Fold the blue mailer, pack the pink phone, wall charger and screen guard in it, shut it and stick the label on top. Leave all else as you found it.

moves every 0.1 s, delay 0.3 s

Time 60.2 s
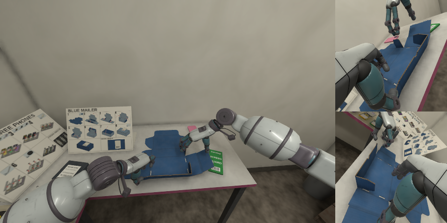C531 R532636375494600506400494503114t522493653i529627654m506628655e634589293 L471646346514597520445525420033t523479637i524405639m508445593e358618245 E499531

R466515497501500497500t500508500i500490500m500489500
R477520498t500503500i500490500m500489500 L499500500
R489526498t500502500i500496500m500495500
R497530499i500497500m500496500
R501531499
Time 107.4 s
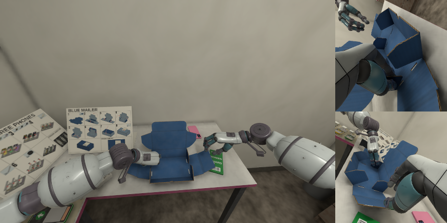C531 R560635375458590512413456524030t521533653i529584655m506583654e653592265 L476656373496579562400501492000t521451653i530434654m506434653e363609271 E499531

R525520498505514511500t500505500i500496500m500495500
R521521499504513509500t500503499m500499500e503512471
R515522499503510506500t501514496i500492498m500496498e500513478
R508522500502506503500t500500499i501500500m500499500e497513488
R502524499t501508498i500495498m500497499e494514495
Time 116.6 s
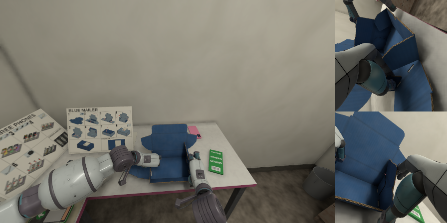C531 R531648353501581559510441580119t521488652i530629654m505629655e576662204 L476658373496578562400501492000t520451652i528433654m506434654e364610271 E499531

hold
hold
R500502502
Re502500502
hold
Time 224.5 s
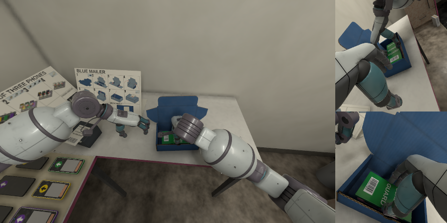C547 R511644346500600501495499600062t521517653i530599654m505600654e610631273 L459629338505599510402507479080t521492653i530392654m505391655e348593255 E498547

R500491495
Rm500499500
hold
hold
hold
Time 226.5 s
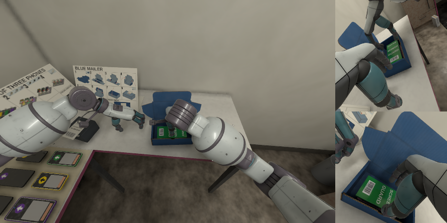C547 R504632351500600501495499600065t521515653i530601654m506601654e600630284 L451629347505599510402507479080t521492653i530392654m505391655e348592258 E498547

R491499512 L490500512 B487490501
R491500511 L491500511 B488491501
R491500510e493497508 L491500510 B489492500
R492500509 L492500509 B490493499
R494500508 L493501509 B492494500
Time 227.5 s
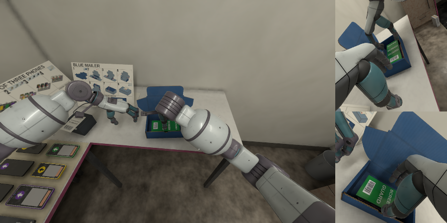C547 R495633361500600501495499600065t521515653i530601654m506601654e591629291 L442629358505599510402507479080t521492653i530392654m505391655e349592260 E498547

hold
hold
hold
R501499500500499500500 L501497500501501500500t500501500i500499500
R508496500502492499500 L503483504503506502500t500504500i500496500m500496500
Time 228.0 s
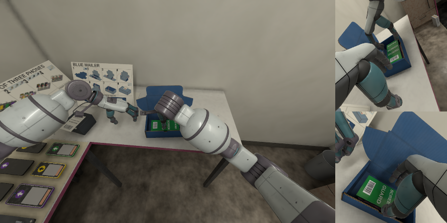C547 R494633362500600501495499600065t521515653i530601654m506601654e590628291 L442629358505599510402507479080t521492653i530392654m505391655e350592260 E498547

R515493501503485499500 L506468508505512504500t500507500i500492500m500493500
R520491501504481499500 L508460510506515506500t500510500i500490500m500490500
R520491501504480499500 L509460510507516506500t500511500i500489500m500489500
R520491501504479499500 L508459510507516506500t500511500i500493501m500489500
R519491501503479499500 L506462509506514505500t500511499i500493500m500489500
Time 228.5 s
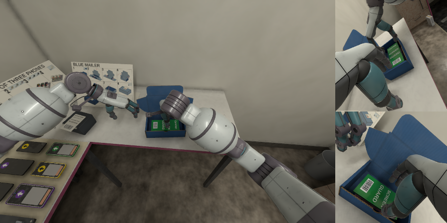C547 R498631363501600504481496598065t521515653i530601654m506601654e596626291 L443621361503599515401504490090t521497653i530386655m505387655e351591264 E498547

R519491501503480499500 L504475506504509503500i500494499m500492500
R519490501504480499500 Li500494499
R520490501504480499500
R520490501503480499500t500498500i500501500m500502500
R521490502502480499500t500495500i500505500m500505500
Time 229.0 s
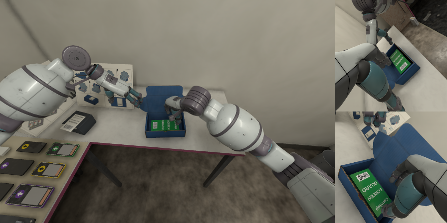C547 R509626363501599513444490583065t521515653i530601654m506601654e618616286 L446604365499597525401496513119t521513652i530372654m505370655e355585277 E498547

R522489503502480498500t500492500i500508500m500509500
R522488504502480497500t500490500i500510500m500510500 L500500500
R522488504501480497500t500489500i500511500m500511500
R522487505501480496500t500488500i500511500m500511500
R522486505501480496500t500488500i500511500m500511500
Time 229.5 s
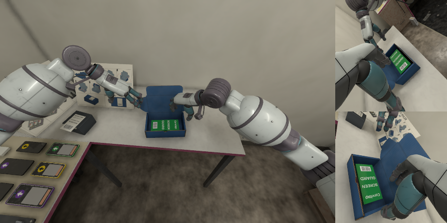C547 R519620365500598519419489557081t521508653i530609655m506609655e633604283 L446604365499597524401496512119t521514651i530372654m505370655e356585277 E498547

R522486505500480496500t501489500i500511500m500511500
R523487504500480496500t501490499i500506500m500511500
R523486504501480496500i500506499
R523487504501480496500t500497499
R522486505501480496500
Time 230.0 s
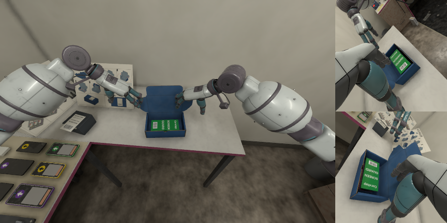C547 R529613367500598521404494528114t521491653i530626655m506624655e639594284 L446604365499597524401496512119t521514652i530372654m505370655e356585277 E498547

R522487505500480495500
R522486505500481495500
R521487505500482496500
R513492503500488497500
R505497501
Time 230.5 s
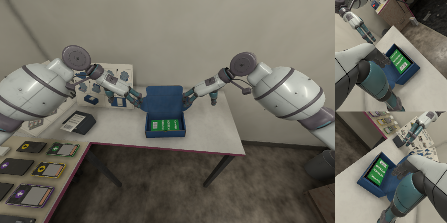C547 R541606369499597524400501493119t522486652i530630653m506630655e642587286 L446604365499597524401496512119t521514652i530372654m505370655e356585277 E498547

hold
hold
hold
hold
L501500501
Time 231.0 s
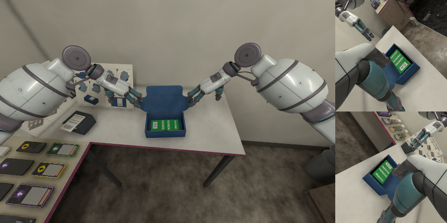C547 R545603370499597524402504479119t521486652i530630654m506630655e641584289 L446604365499597524401496512119t521514652i530372654m505370655e356585277 E498547

hold
hold
hold
R492500508502493498500t500508502i500497501m500497500 L507499509501507502500t500493502i500503501m500503500
R484500517503486496500t500512501i500493501m500493500 L515499518503514504500t500490502i500507501m500507500
R480500523503483495500t500514501i500490501m500490500 L520500525503518506500t500487501i500510500m500510499
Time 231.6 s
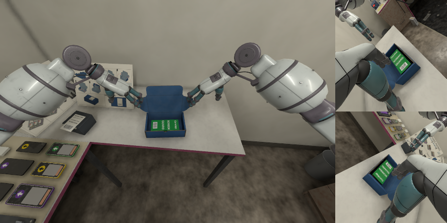C547 R545604370499597524402504479119t521486652i530630653m506630655e641584289 L446604365499597524401496512119t521514652i530372654m505370655e356585277 E498547

R480501524503483495500t500512500i500490500m500489500 L519501526503518506500t500490501i500510500m500511500
R480499522504482494500t500510500i500490500m500489500 L519500524503517506500t501493500i500509499m500511500
R480498520504482494500t500510500i500490500m500489500 L518498521504517506500i500509500m500511501
R481498520504483495500t500506500i500490500m500489500 L518498520504517506500t500513498i500510500m500511500
R482499519504484495500t500505500i500490500m500495500e475490524 L517499520504516505500i500505500m500505500e524489526
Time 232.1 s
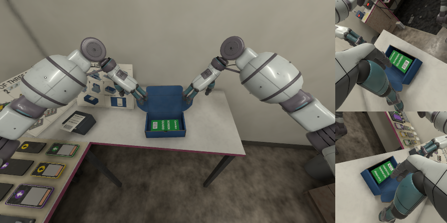C547 R536604380499596529413513453092t522504653i530616655m506617655e627584303 L455604376498596529409486539093t521497655i530385655m505383654e369585293 E498547

R488500513503490496500t500503500i500496500m500495500 L511500514502511503500i500504500m500505500
Rt500499500i500501500m500499500 L504499506t500496501i500499500m501500500
R500500499500500500500t500504500i500499500m500497500 Lt500490502i500502500m500501500
Rt499500500i500499500 Lt500495501i500502500m500502500
Rt500502500i500499500m500499500 Lt500496500m500503500
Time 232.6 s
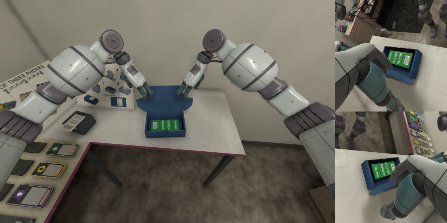C547 R529603388499594534426522436074t522511653i530605655m506606655e617580313 L461603384499594534421478558095t521510653i530394655m505394655e378581303 E498547

Rt500507500i500495500m500497500 Lt500495499
R500501502t500501500i500499500m500499500 L500502502t500492499i500501500
R501501502t500506500i500496500m500497500 Lt500491500
Rt500496500i500501500m500500499 L500501500t500491500
Rt500497500m500500499 Lt500499500i500502500m500501500
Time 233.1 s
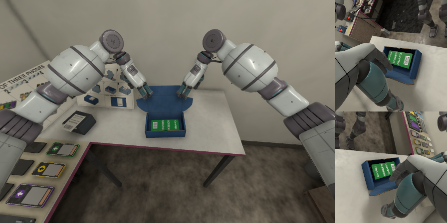C547 R529603388499594534426522437067t522516653i530602655m506604655e617580313 L461603385499594534421478557082t521499654i530396655m506396655e378581304 E498547

Rm500501500 Lt500496500i500505500m500503500
Lt500499500i500499500m500501500
R497505500t500501500i500499500 L502505500t500496500i500501500m500502500
R494513499t500506500i500496500m500498500 L505513500500499500500t500496500i500499500
R491519499500501500500t500501500i500499500m500499500 L508520499
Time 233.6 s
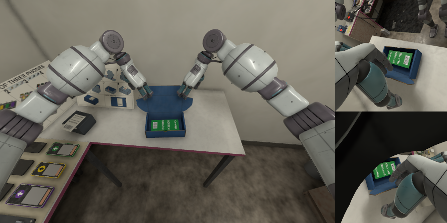C547 R529603388499594534426522437069t521513653i530603655m506603654e617580314 L461603385499594534421478557072t521491654i530400655m506398655e378581304 E498547

R490521500t500505500i500497500m500498500 L510521499501499500500i500502500
R491520499500501501500t500510499i500493499m500495499 L509520500501499500500t500492499i500507499m500504499
R494519499500501501500t500501500i500499500m500497500 L505519500t500498500i500502500m500502500
R497517499t500497500 L503518499500499499500t500495500i500503500m500503500
R498517499500501500500 L501517499500499499500t500501500i500498500m500499500
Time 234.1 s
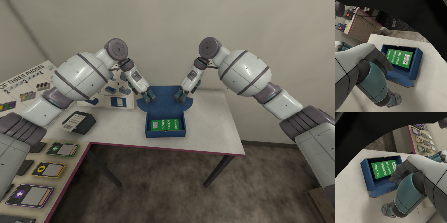C547 R525611388499594534425522437063t522517653i530600655m506602654e615584313 L464611385498594535420478556067t521486654i530400655m506399655e379585303 E498547

R498513498500504502500t500498500i499500500m500499500 L501512498500495498500t500499500m500501500
R498506497500510504500i500499500 L502505497500490496500i500499500
R498500495501514505500t500503500i500497500m500500501 L503499495500487495500m499500500
R498498494501515505500t500506500i500496500m500498500 L503497494501486495500t500493500i500505500m500502500
R498497494500515506500t501516498i500491499m500495499 L503498494501485494500t501484498i500511499m500505499
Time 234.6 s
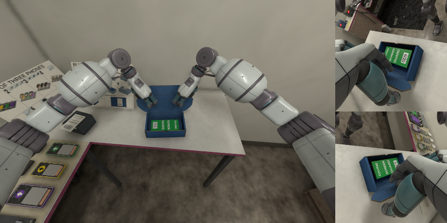C547 R524619387498594533420519443061t521517653i529599655m506599654e616589310 L466619384498594534415480550060t522482653i530402654m506402655e379590300 E498547

R498498494500515506500t502524496i500486498m500491498 L502498494500485494500t502475496i500516498m500508498
R498497495500515506500t502523495i500487497m500491498e513504486 L502498494500485494500t502477495i500513498m500508498
R498498494500515506500t502521495i500487497m500488498e513504486 L502498494501485494500t502479495i500513498m500512498
R498498493500515506500t502517496i500490498m500488498 L503498493501484494500t502483496i500510498m500511499
R497498492500515506500t502514497i500492499m500490499 L504498493500485494500m500510499
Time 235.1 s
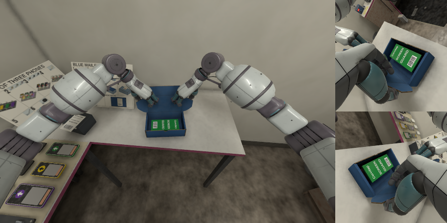C547 R523618384499594534407512464039t521532652i530586653m506596654e621592304 L467618381498594534405488529038t521468652i530415653m506405654e375593294 E498547

R496497492501515505500t501512497i500494499m500492499 L504497493500486495500t501487497i500506499m500509499e491504488
R496498493501514505500t501512497i500494499m499493499 L503498493500487495500t501488497i500506499m500508499
R496499494500510504500t501511497i500495499m499493499 L504499494501490496500t501491498i500504500
R495499495t502510497i500495499m500494499 L505499496501495498500t502492498i500503500m500504500
R494499497t502510497i500495500m500494500 L506499497t502492497i500503499
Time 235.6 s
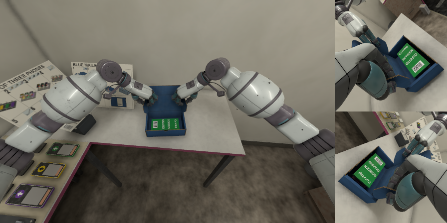C547 R522617381499594534400502492007t522548649i530572650m507581652e627596296 L468617378498594534400498500007t522452649i530429651m506420652e369597286 E498547

R494500497t502511496i500494499 L506500498t502488496i500507498m500505499
R495500498t502513496i500493499 L506501498t502487496
R497500498t503515495i500492498m500498500 Li500508498m500503500
Rt503516494 Lt502485495i500508498
Rt502516495 Lt502484494i500509497
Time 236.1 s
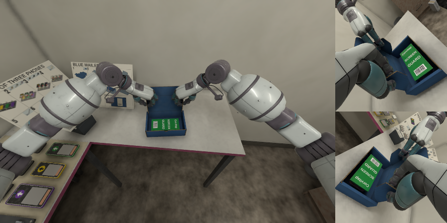C547 R520616379499594534400500496002t521549649i530569651m506573652e627597295 L470617376498594535400500496002t522451649i530431651m507426652e369598285 E498547

Rt501512497i499494498m500500501 Lt502486496i500508498m499501501
Rt502516495i499491497m500499501 Lt502484494i499509496
Rt502518493i500490496m500498500 Lt502483493i499510496m500502500
Rt502520492i500488495m500496499 Lt502481493i500511496m500504499
Lm500503499
Lt502481493
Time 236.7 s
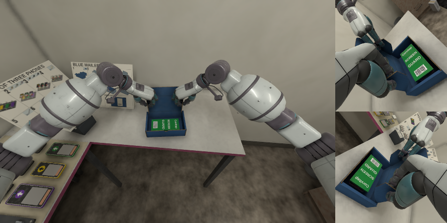C547 R520616379499594534400500496001t522549651i529569652m506573653e627597295 L471617376498594535400500495001t522451651i530431652m506428653e369598285 E498547

Ri500488495m499500500 Lt502480492i499512495m500501500
hold
R498502496503500500500m500501501 L502502496503500500500
R498506488508500500500 L502506488508500500500
R498509481512499500500 L502509481512501501500
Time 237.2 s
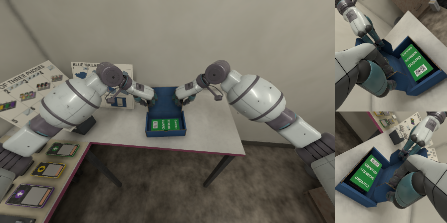C547 R520616379498594534400500496000t522549651i530569652m506569652e627597295 L471617376498594535400500495000t522451651i529432653m506429653e369598285 E498547

R499510479514499500500 L502510479514501501500
R499511481515499501500 L503512481514501501500
R499514482515499501500 L503515483514501501500
R499516484514499500500 L502516484514501501500
R499517484514499500500 L502518485514501500500
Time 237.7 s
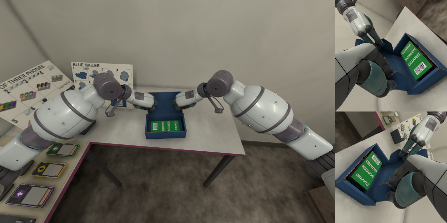C547 R520620373498587549400500497000t522549651i530569652m506570653e633599288 L471620370497587550400500495000t522451651i529432652m506430653e365601277 E498547

R498518486514499500500 L502519487514501500500m500499501
R498520487514499500500 L502521488514501501500
R498521489514499500500 L502522490514501501500
R498522490514499500500 L502523491514501501500
R500522491513500500500 L501523492514500501500
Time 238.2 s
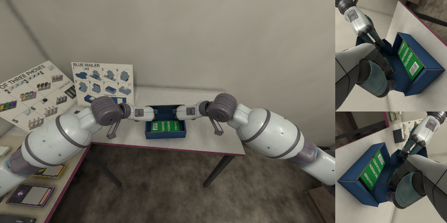C547 R520626366497572570400500497000t522549651i530569652m506570653e639605273 L471626363497572570400501495000t521451651i529432653m506430653e359606262 E498547

R501521492513500500500 L500522492514500501500
R501518494511500500500 L499518494511500501500
R501511497 L500512498
hold
hold
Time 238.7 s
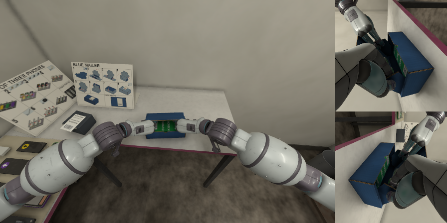C547 R521634362496553585400499496000t521550651i530569653m506570653e642612257 L471634359496552585400501495000t520450651i529431653m506429653e359614245 E498547

R499503501
Rt502510497i500493498
R500502500t501500500i500499500
Rt500499500i500501500m500501500
R501501500
R501499496t500500499i500502500m500502500
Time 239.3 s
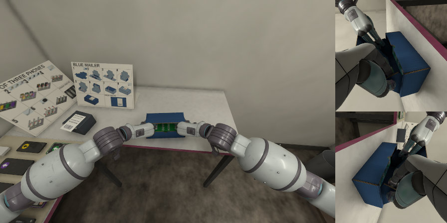C547 R521635361496550587400499496000t521549651i530569653m506571653e641614253 L471636358496549587400501495000t520450651i529431653m506429654e359616241 E498547

R502495489i500502500m500502500
R503491481t501497499i500505500m500506500
R503487475t501491501i500510501m500509501
R510487475t501494501i500506501m500504501
R522489481t501491502i500507502m500505501 Lt505481493i500514495m500502500
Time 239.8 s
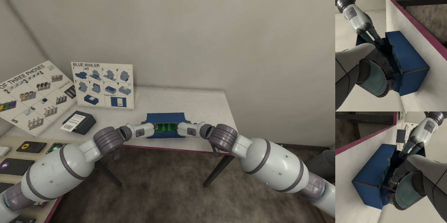C547 R522635359497550586400500496006t520545651i530571653m506572653e642613251 L471636358496549587400501495000t520449650i529431653m506429654e359616241 E498547

R533492487t500495501i500505501m500503500
R539493492t500492501i500508501m500507500
R532492497497502502500t500491500i500510500m500509500
R517488502492506507500t500489500i500511500m500511500
R503484507489510510500t500489500i500512500m499511500 L499503501
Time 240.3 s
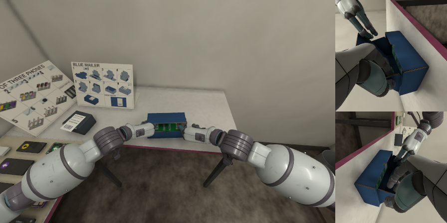C547 R530629348497550586400500496026t521535653i530581655m506581654e652604243 L471636358496549587400501496000t520449650i529431653m506429654e359616241 E498547

R497483509487511511500t500489500i500512500m500511500
R495482509487511511500t500488500i500511500m499514500
R495481509487511511500t500488500i500511500m500515500 Li501515494
R495482508487512511500t500488500i499513500m500512500
R495481509487512511500t500488500i499518499m500510500
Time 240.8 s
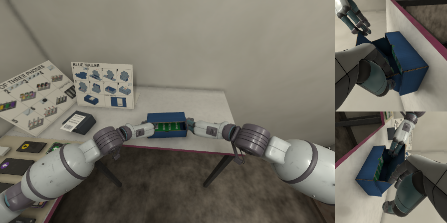C547 R538623349499562579401488508055t521521653i530598655m506595654e657596241 L471636358496550587400501495000t520448651i529431653m506429654e359616241 E498547

R494481509487511512500t501488500i499521498m500510500 Lt505482493i499514494m500506497
R494480510487511512500t501489500i499523497m500510500
R494482510488512511500t500489500i500521496m500511500
R492485511488512510500t500489499i500519494m500511500 Lt503481492i500516493m500501499
R488488511489513510500t500492499i500514494m500509500
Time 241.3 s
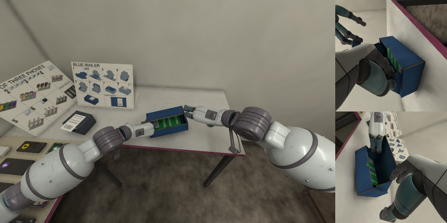C547 R536614352499578562409474531092t521502653i530615655m506614654e651603249 L471635359496549587400501495000t522450651i530431654m506432653e359616241 E498547

R483490512491516508500i500508496m500505500
R480493512492518507500i499500500
R478494513492518506500i499495503 Lt499483493
R477495513492518505500i500492504
R477496514492518505500i500494502
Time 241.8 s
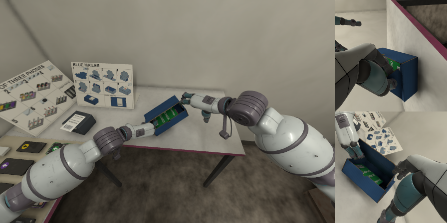C547 R531607356496589545424468557119t521487652i530636650m506629654e639613260 L471635358496549587400501495000t525449651i530427655m506435651e359617241 E498547

R477497513492518505500i501495501
R478497513492518505500i501499500
R478496512492518505500i501503500
R478497512492517505500
R480499510493516504500
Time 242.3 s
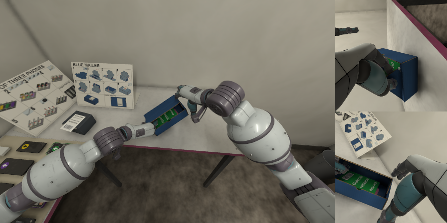C547 R520605362498595532449472582119t521487652i529626654m506629654e616626275 L471635358496549587400501495000t525449651i531427655m506435651e360617241 E498547

R481503508494514503500
R483508505496512501500
R484510502497511500500
R485512500497510500500
R485513500498509500500 Lt501484494m500506498
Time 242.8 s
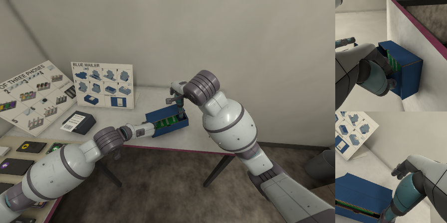C547 R510605366497598519478481596119t521487652i530629654m506629654e594630287 L471635358496550587400501495000t523448651i531429654m506432652e360617241 E498547

R489511500498507500500
R495506500
L498503501499500501500
hold
hold
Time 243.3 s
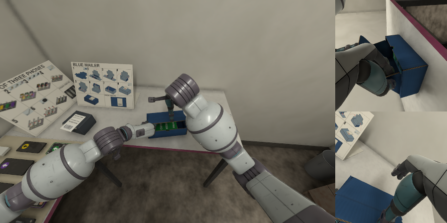C547 R503611367499599514494486599119t521487652i530629654m506629654e583633289 L471636358497549587400501496000t522448651i531431653m506430653e359616241 E498547

Lt501491497i499507497m500503499
L498502500t500499500i500500501m500500501
Lt500501500i500499500m500499500
L498501498
L498498493t500501500i500500499m500499499
L499494485t500501500i500500499
L501489478t500506500i500495500m500495500
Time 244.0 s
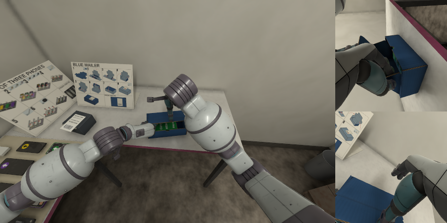C547 R502611367499599514495486599119t521487652i530629654m506629654e582633289 L471636358496550587400500496001t521450651i531429654m506429654e359616241 E498547

L500485474i500497500m500498500
L490487475t500507501i500494501m500496501
L477490478t500509502i500492501m500493501
L467493484t500512502i499489501m500490501
L463495490499500500500t500504501i499499500m500498500
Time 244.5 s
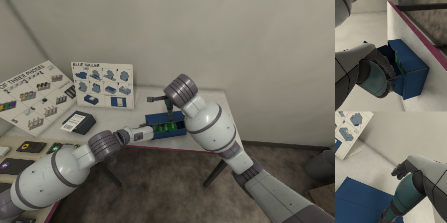C547 R502611367499599514495486599119t521487652i530629654m506629654e582633289 L471632350496550586400500496009t521454651i531425654m506425653e357615237 E498547

L471495505493499499500t500504500i499498500m500498500
L482494519486497498500t500505500i500497500m500496500
L490493530481496498500t500509500i500491500m500492500
L494494534480496498500t500511500i500489500m500490500
L495493534480496498500t500512500i500489500m500489500
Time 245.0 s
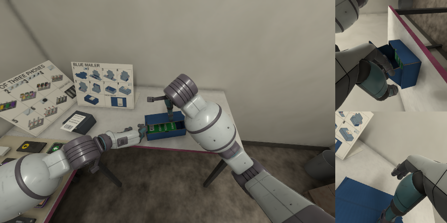C547 R503611367499599514495486599119t521487652i530629654m506629654e582633290 L457628343496553585400500495026t521464653i530418654m506418654e344597229 E498547

L495492533480496497500t500512500i500489500m500489500
L495492533480496497500t500512500i500489500m500489500
L496494534480496498500t501512500i500489500m500489500
L501498534480497498500t501509500i500491500m500491500
L507500534480498498500i500496500
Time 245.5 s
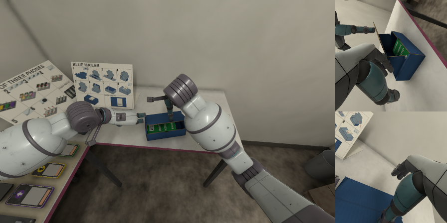C547 R502611367499599514495486599119t521487652i530629654m506629654e582633289 L452625360494581559401502487059t521481653i530401655m506402655e347593254 E498547

L513503534480498498500
L517505534480499498500t500501500
L519507534480499497500
R500501500500499500500 L519507534480499497500
R503506501501495500500 L519507533481499498500
